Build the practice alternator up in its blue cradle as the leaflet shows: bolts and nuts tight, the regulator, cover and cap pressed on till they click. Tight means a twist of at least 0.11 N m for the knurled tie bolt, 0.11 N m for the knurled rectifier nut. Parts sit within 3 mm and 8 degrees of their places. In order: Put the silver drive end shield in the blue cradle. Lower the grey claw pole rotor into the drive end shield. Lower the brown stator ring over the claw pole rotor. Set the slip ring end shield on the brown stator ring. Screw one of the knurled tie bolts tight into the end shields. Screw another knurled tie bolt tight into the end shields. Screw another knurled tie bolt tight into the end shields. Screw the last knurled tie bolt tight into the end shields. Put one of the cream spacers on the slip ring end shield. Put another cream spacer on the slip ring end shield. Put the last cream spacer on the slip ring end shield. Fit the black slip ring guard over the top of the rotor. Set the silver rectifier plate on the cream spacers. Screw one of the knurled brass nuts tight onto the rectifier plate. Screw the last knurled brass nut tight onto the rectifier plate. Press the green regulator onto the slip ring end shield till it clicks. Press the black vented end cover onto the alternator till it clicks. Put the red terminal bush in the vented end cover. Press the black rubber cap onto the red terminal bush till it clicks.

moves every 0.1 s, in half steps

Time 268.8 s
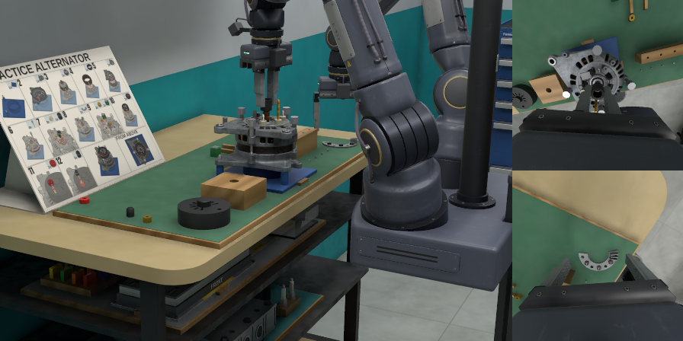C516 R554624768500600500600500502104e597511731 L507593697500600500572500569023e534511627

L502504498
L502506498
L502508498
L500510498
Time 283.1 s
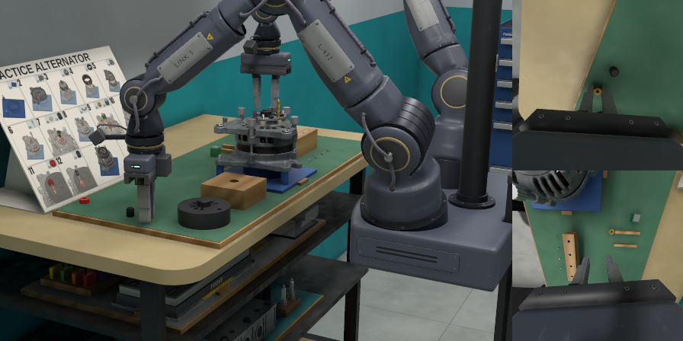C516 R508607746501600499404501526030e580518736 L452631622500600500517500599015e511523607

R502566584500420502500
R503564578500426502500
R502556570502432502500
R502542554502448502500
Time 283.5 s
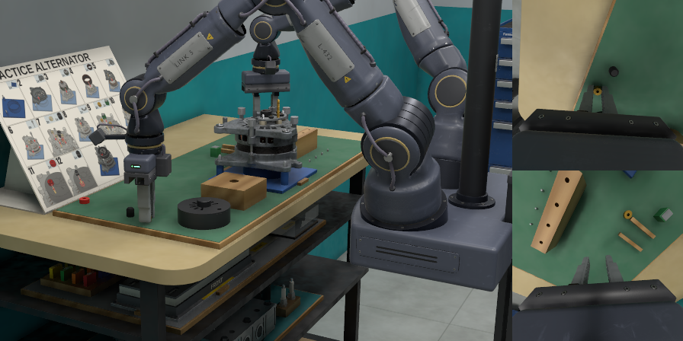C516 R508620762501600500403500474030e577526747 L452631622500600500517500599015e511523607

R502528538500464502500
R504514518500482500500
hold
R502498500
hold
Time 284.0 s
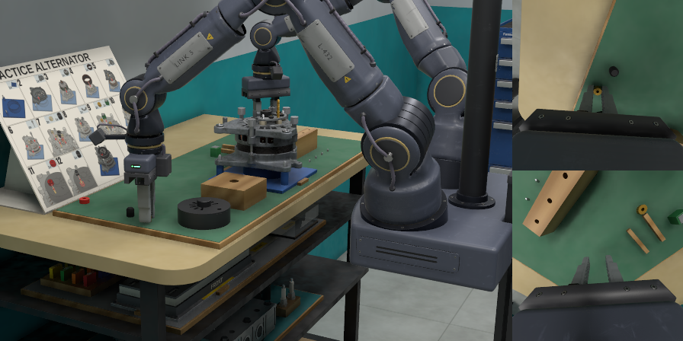C516 R508623766501600500407500463030e577529750 L452631622500600500517500599015e511523607

L502494500
L507476505500496500500
L514456512500488500500
R502498500 L531446537500470500500
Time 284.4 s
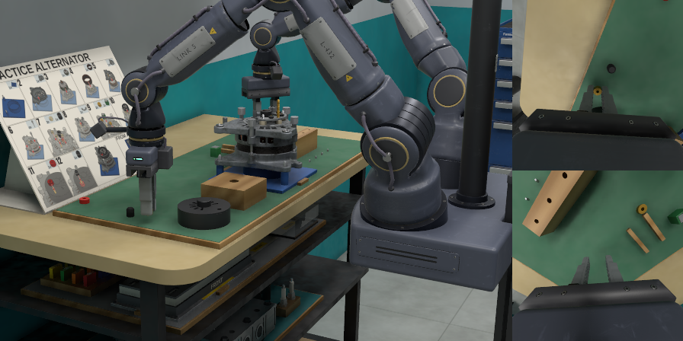C516 R508623766501600500407500463030e577529750 L453627623500600500513500599015e514520607

L549448559500452500500
L561450571500444500500
L563452573500440500500
L563452571500440500500
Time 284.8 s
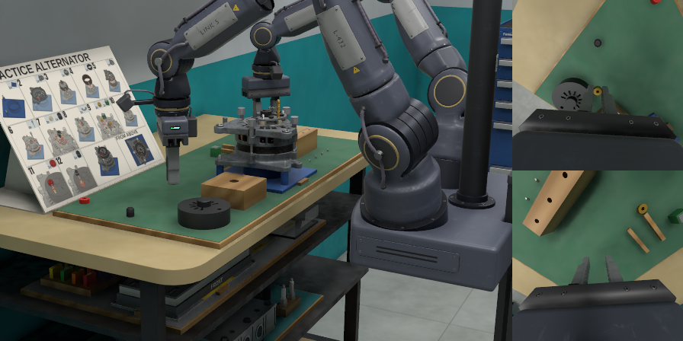C516 R508623766501600500407500463030e576529750 L464616637499600500474500597015e525513611

L563452571500440500500
L561452573500438500500
L561452573500438498500
L561454571500440498500
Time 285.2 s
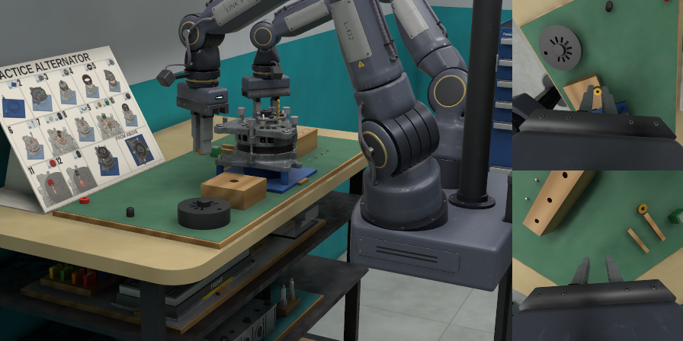C516 R508623766501600500407500463030e576529750 L477606653499600499434500575015e534509614

L561452573502440500500
L563452573502440500500
L561454571500440500500
L563460573500438500500
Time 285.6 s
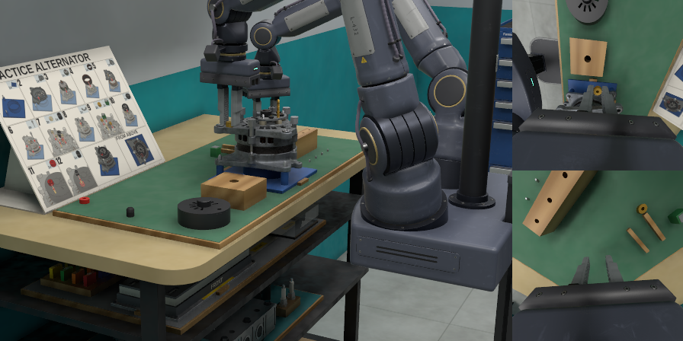C516 R508623766500600500407500463030e576529750 L490596669500600499408500539015e542507618

L563466575500436500500
L561476569500440500500
L556488564500446500500
L537506544502462500500
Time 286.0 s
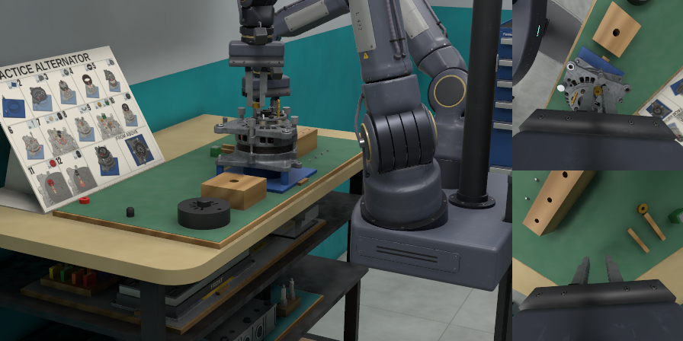C516 R508623766500600500407500463030e576529750 L503590685500600499400500496015e548506626

L521520522502478500500
L509516505
hold
hold
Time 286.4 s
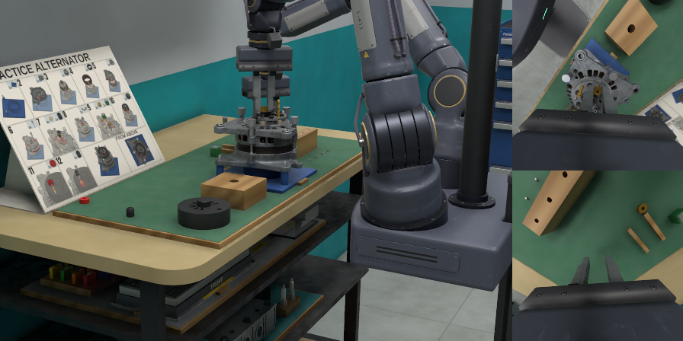C516 R508623766500600500407500463030e576529750 L506593688500600499401500486015e549507628

hold
hold
hold
L500500498
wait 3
L500500498
L500504498
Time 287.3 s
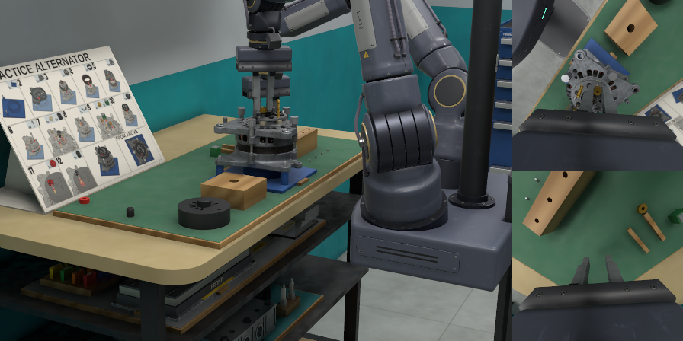C516 R508623766500600500407500463030e576529750 L505594688500600500401500486015e549507629

L500506498
L502506498
L502504498
L502504498
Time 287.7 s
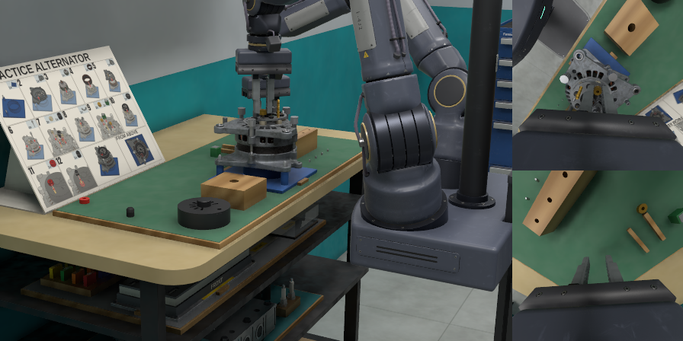C516 R508623766500600500407500463030e576529750 L505595688500600500401500486015e548507629

hold
L502502498
L502498498
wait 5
L502500498
L500502500
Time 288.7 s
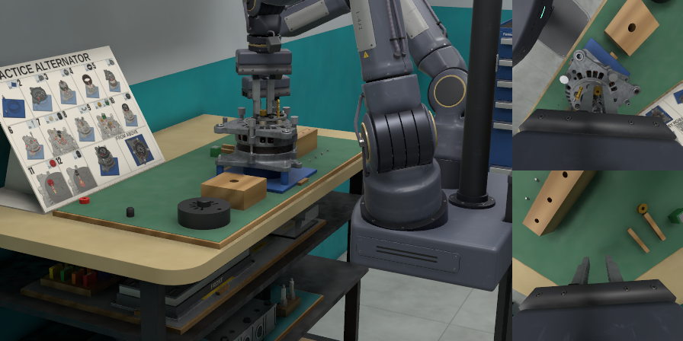C516 R508623766500600500407500463030e576529750 L505595688500600499401500486015e548507629

hold
L500502498
hold
L500500496
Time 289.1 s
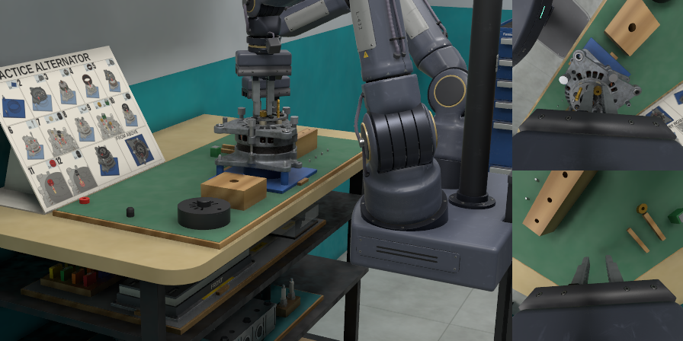C516 R508623766500600500407500463030e576529750 L505596688500600499401500486015e548507630

L500500496
L502502496
hold
L504502498
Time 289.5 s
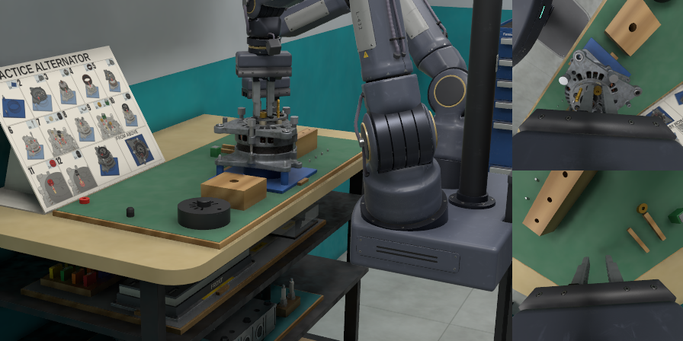C516 R508623766500600500407500463030e576529750 L506596688500600500401500486015e548507629

hold
L502502500
hold
hold
L500502500
hold
L500502498
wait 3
L500504498
L502506498
hold
L500498498
hold
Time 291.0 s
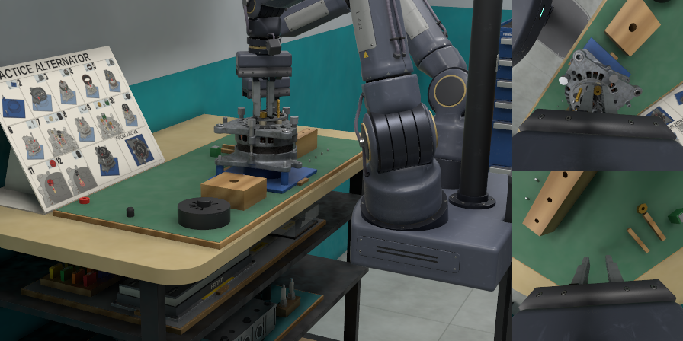C516 R508623766500600500407500463030e576529750 L506596688500600499401500486015e548507630

hold
hold
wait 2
L500500498500546500500
L500502498500592500500
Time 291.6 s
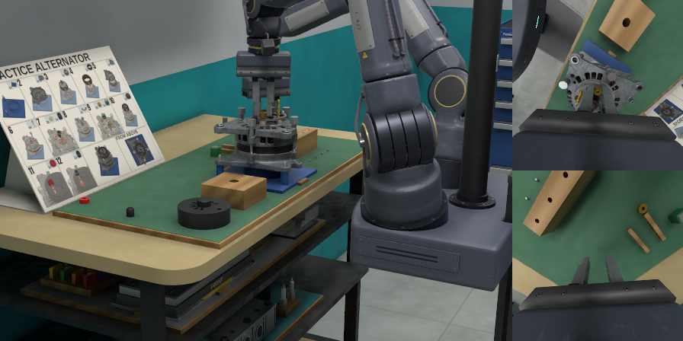C516 R508623766500600500407500463030e576529750 L506596688500600499400500510015e547507629

L500502498500608500500
L500504498500610500500
L500504498500610500500
L500504498500614500500
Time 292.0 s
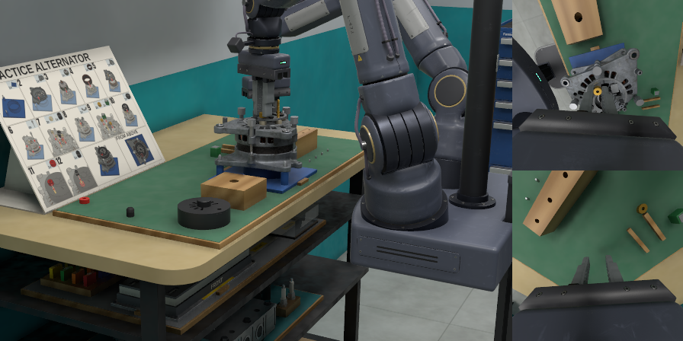C516 R508623766500600500407500463030e576529750 L505596688499600500439500579015e542508625

L502504498500614500500
L502504498500610500500
L502504498500610500500
L502504498500614500500
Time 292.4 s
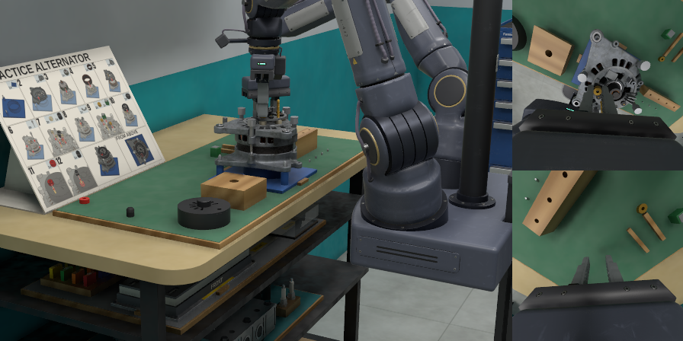C516 R508623766500600500407500463030e576529750 L505597688499600500518500598015e538509622

L502504498500612500500
L502504498500612500500
L502504498500612500500
L502504498500610500500
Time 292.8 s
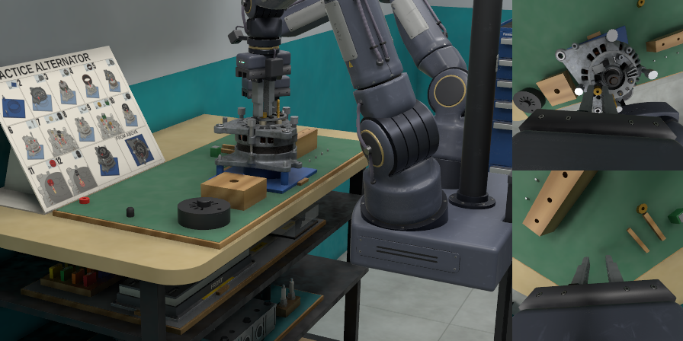C516 R508623766500600500407500463030e576529750 L505597688500600501585500553015e534510620

L502504498500614500500
L502504498498612500500
L502504498498614500500
L502504498500610500500
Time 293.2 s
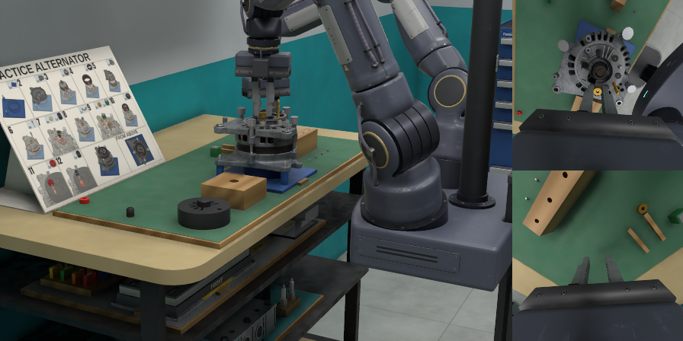C516 R508623766500600500407500463030e576529750 L506597688500600500596500473015e530511618

L502504498500612500500
L502504498500612500500
L502504498500610500500
L502504498500614500500
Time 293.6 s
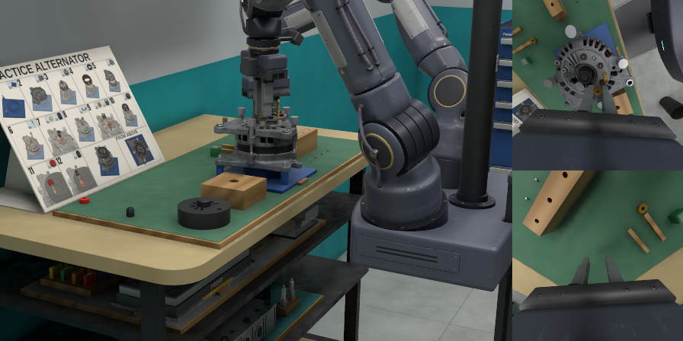C516 R508623766500600500407500463030e576529750 L506597688500600500545500411015e526513616

L500504498500612500500
L500504498500612500500
L500504498500612500500
L502504498500606500515
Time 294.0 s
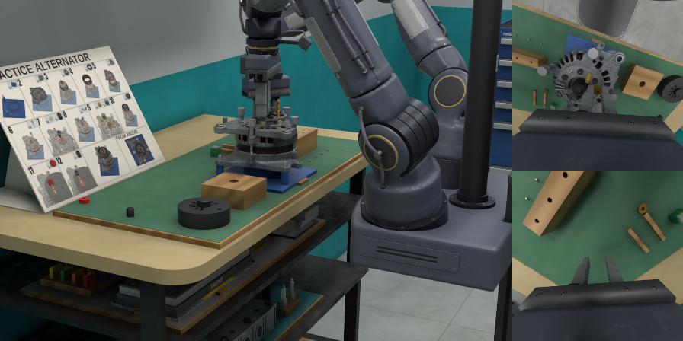C516 R508623766500600500407500463030e576529750 L505597688500600500466500406014e521515614

L502502498500570500506
L502502498500524500500
L502502498500462500500
L504498500500414500500
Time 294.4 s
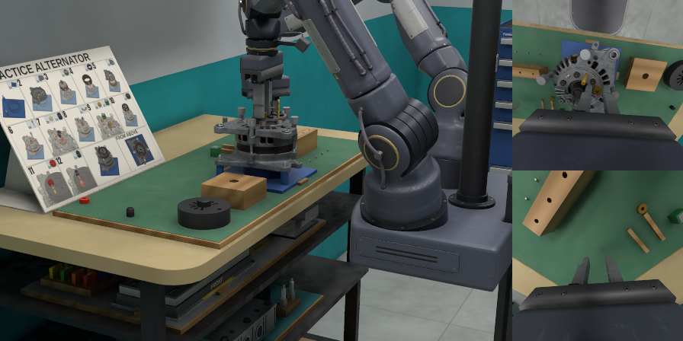C516 R508623766500600500407500463030e576529750 L505597688501600500465500406020e520516614

L504496498500392500500
L502496498500388500500
L502498498500388500500
L502498500500388500500
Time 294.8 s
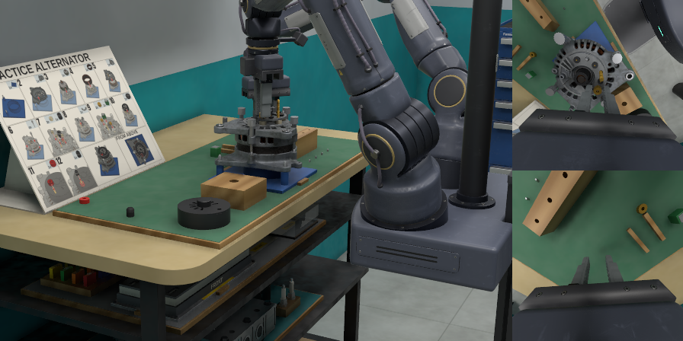C516 R508623766500600500407500463030e576529750 L505597688501600500546500411020e524514615

L502498498500386500500
L502498498500386500500
L502498498500388500500
L502498500500388500500
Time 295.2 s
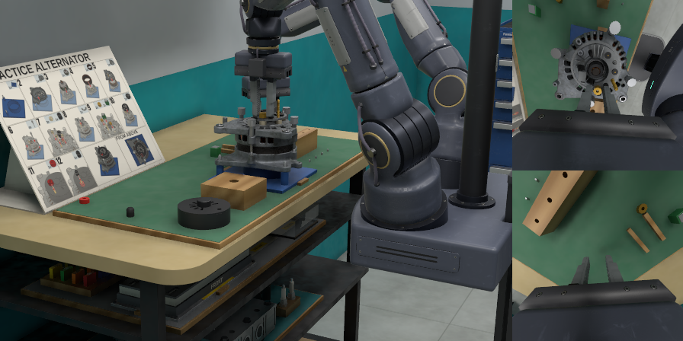C516 R508623766500600500407500463030e576529750 L505596688500600501597500474020e529512617

L500500498500388500500
L500500498500386500500
L502500498500388500500
L502498500500390500500
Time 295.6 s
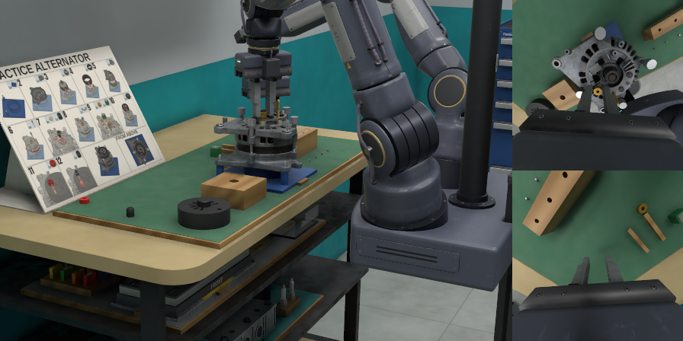C516 R508623766500600500407500463030e576529750 L505597688500600501584500554020e532510619

L502498498500388500500
L502498498500388500500
L502500498500388500500
L502500498500390500500
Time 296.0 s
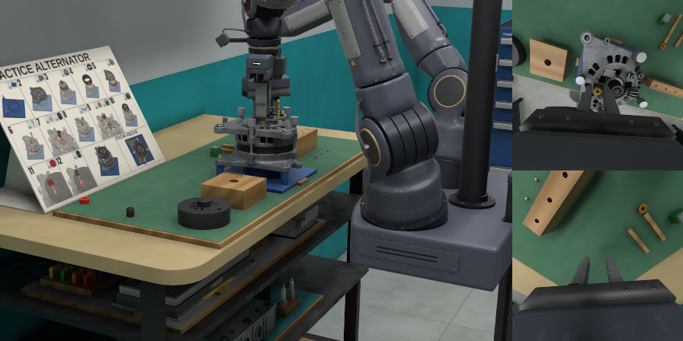C516 R508623766500600500407500463030e576529750 L505597688500600500516500599020e536509621

L500498498500390500500
L502498498500388500500e524494517
L502498498500388500500
L502500498500388500500
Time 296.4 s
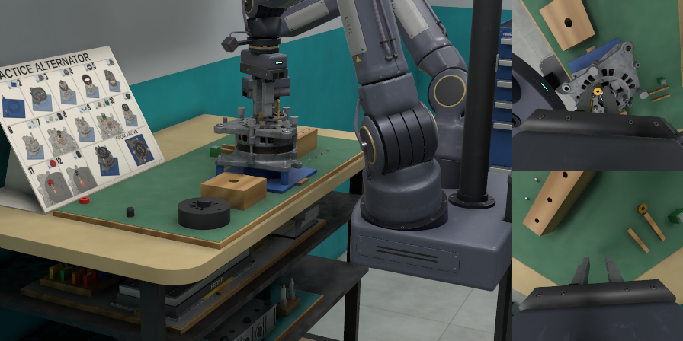C516 R508623766500600500407500463030e576529750 L505596688500600500437500578020e541508625

L500500498500390500500
L502500498500390502500
L502498498500390502500
L502498498500398500480
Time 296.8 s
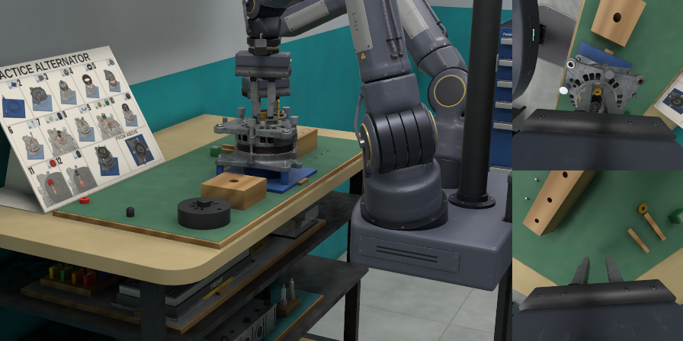C516 R508623766500600500407500463030e576529750 L505596688500600499400500507020e546507628

L502498498500436500500
L502500498500480500500
hold
hold
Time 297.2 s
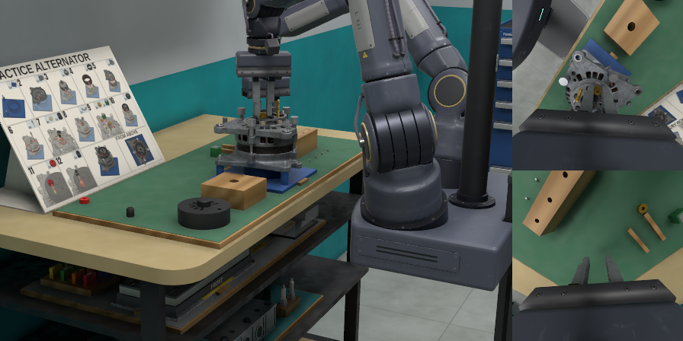C516 R508623766500600500407500463030e576529750 L506596688500600499401500489014e548507629

hold
hold
L500500498500546500500
L500500498500592500500
L500500498502612500500
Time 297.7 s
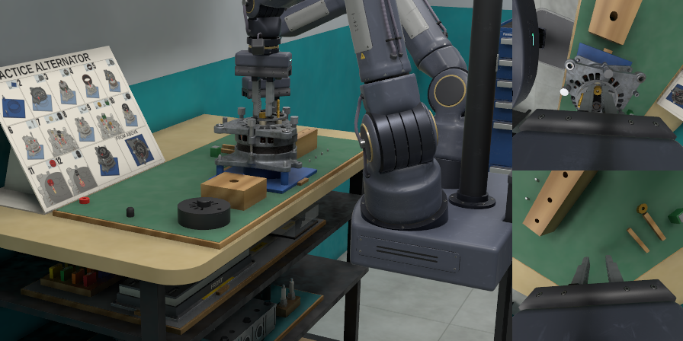C516 R508623766500600500407500463030e576529750 L505596688500600499405500532014e545507628

L500500498502610500500
L500500498500612500500
L502500498500608500500
L502500498500612500500
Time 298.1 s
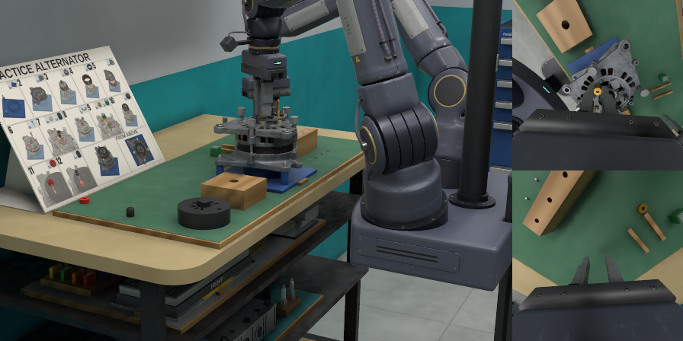C516 R508623766500600500407500463030e576529750 L505596688500600500460500591014e541508624

L502500498500610500500
L502500498500612500500
L502500498500610500500
L502500498500610500500
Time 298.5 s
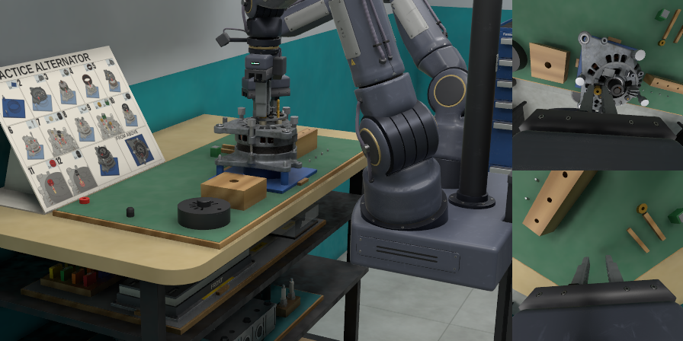C516 R508623766500600500407500463030e576529750 L505596688499600500541500591014e536509621

L502500498500612500500
L502500498500610500500
L502500498500610500500
L502500498500610500500
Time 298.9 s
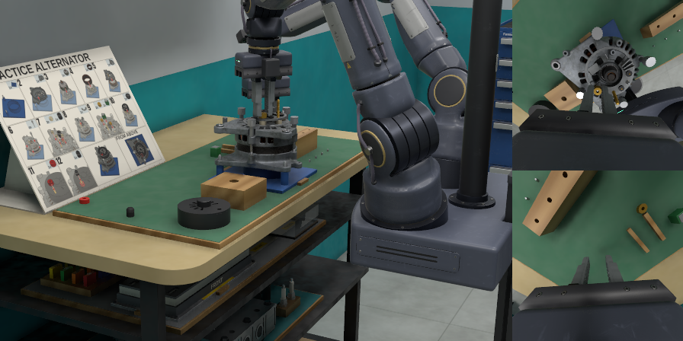C516 R508623766500600500407500463030e576529750 L505597688500600501595500532014e532510619

L502500498500608500500
L502500498500610500500
L502500498500610500500
L502500498500610500500
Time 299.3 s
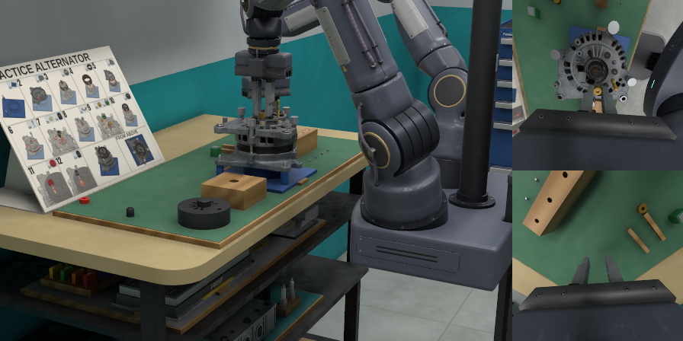C516 R508623766500600500407500463030e576529750 L506597688500600500588500453014e528512617

L502500498500612500500
L502500498500612500500
L500500498500612500500
L500500498500610500500
